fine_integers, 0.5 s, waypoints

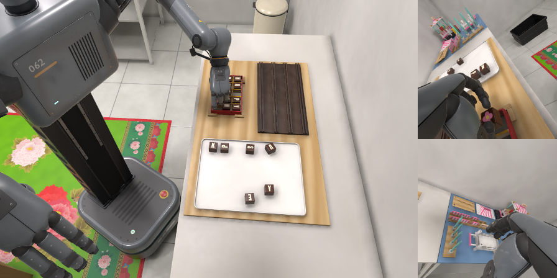R 461 -258 456, 1 -1 -100, 100 0 1, 96, tips 17 -13 122, 29 106 123, 6 107 125, -18 107 121. L 326 364 63, 0 1 -100, -63 78 1, 11, tips 17 -26 108, 25 -63 110, 6 -44 68, -13 -42 60. Camera 731 -229 890, -34 44 -83, 82 57 -3
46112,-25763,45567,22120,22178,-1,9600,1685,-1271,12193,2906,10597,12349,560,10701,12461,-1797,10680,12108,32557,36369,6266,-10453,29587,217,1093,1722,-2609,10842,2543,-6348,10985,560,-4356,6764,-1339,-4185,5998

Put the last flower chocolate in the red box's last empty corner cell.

46139,-25857,45527,22186,22151,20,9600,1682,-1267,12195,2905,10594,12350,560,10697,12462,-1797,10677,12109,32491,36331,4062,-10231,29671,158,0,1716,-2952,10621,2442,-5824,10753,560,-4358,6754,-1318,-4109,6072
